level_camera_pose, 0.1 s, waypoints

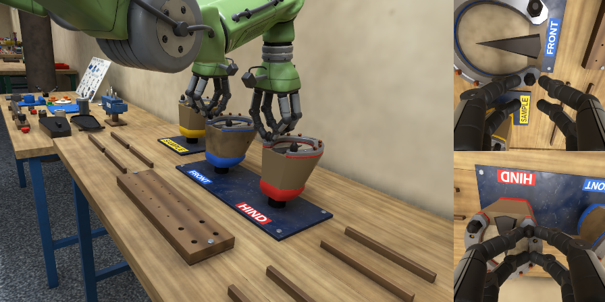R 113 180 656, 9 99 8, -69 0 73, 9, tips 18 -12 147, 18 13 147, -18 6 144, -18 -6 144. L -42 178 827, -7 99 9, -78 0 -63, 21, tips 18 19 147, 18 -19 147, -18 -19 146, -18 18 146. Base. Camera 346, 2 33 94, 100 -6 0
R528545414509599508431500573009t500500500i500500500m500500500r500500500 L489544457493599509422500437021t500500500i500500500m500500500r500500500 B500500500

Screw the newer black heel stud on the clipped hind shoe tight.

R529545410511599498517500599000t501507497i500492497m500499499r500501499 L488544453489599499502500400021t500499499 B499500500
